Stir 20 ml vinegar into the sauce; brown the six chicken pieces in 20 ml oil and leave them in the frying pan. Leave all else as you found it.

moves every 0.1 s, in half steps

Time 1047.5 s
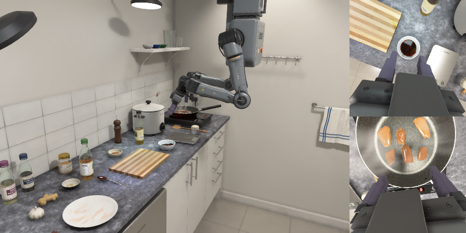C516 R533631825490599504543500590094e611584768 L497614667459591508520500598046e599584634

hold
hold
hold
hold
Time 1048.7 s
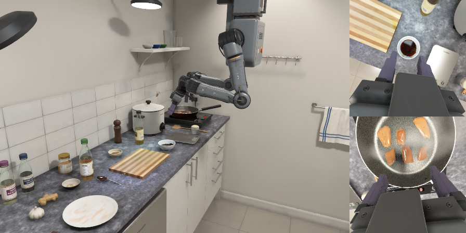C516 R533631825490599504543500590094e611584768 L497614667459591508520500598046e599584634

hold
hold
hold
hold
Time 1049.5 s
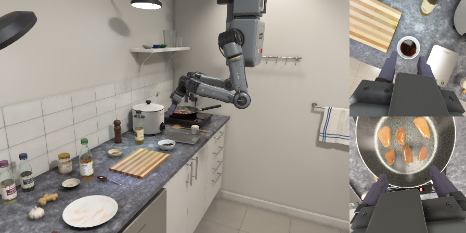C516 R533631825490599504543500590094e611584768 L497614667459591508520500598046e599584634

hold
hold
hold
hold
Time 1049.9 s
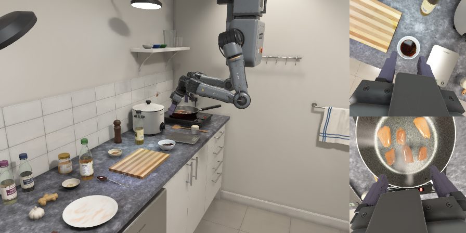C516 R533631825490599504543500590094e611584768 L497614667459591508520500598046e599584634

hold
hold
hold
hold
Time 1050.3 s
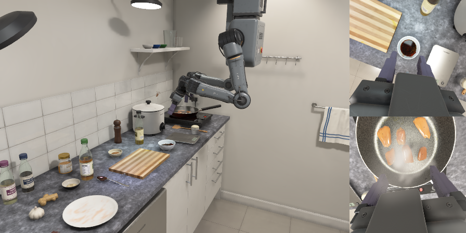C516 R533631825490599504543500590094e611584768 L497614667459591508520500598046e599584634

hold
hold
hold
hold
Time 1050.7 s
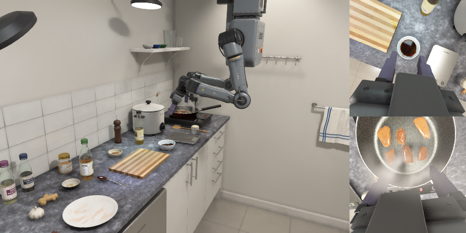C516 R533631825490599504543500590094e611584768 L497614667459591508520500598046e599584634

hold
hold
hold
hold
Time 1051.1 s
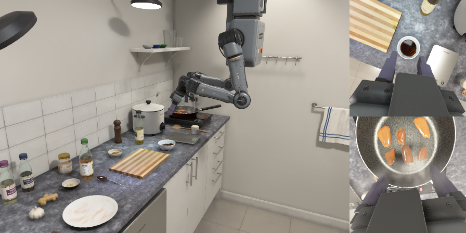C516 R533631825490599504543500590094e611584768 L497614667459591508520500598046e599584634

hold
hold
hold
hold
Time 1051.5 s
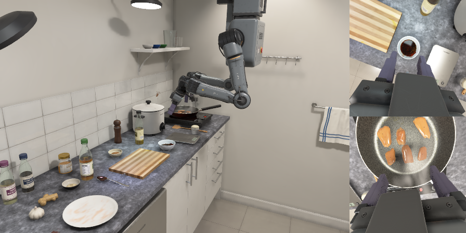C516 R533631825490599504543500590094e611584768 L497614667459591508520500598046e599584634

hold
hold
hold
hold
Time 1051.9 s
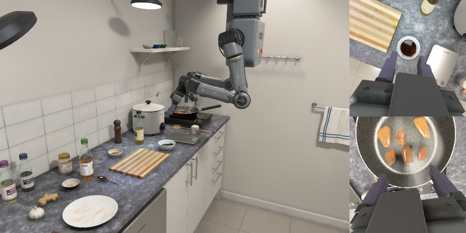C516 R533631825490599504543500590094e611584768 L497614667459591508520500598046e599584634

hold
hold
hold
hold
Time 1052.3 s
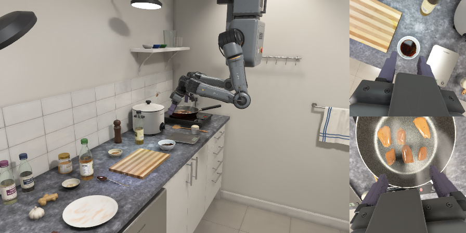C516 R533631825490599504543500590094e611584768 L497614667459591508520500598046e599584634

hold
hold
hold
hold
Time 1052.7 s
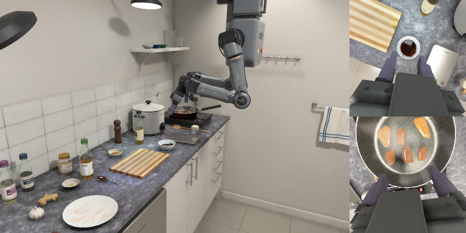C516 R533631825490599504543500590094e611584768 L497614667459591508520500598046e599584634

hold
hold
hold
hold
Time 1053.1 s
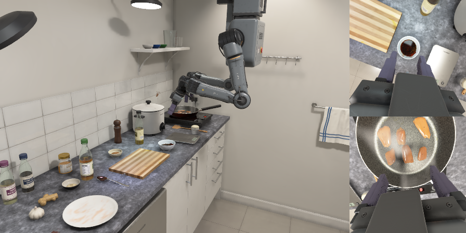C516 R533631825490599504543500590094e611584768 L497614667459591508520500598046e599584634

hold
hold
hold
hold
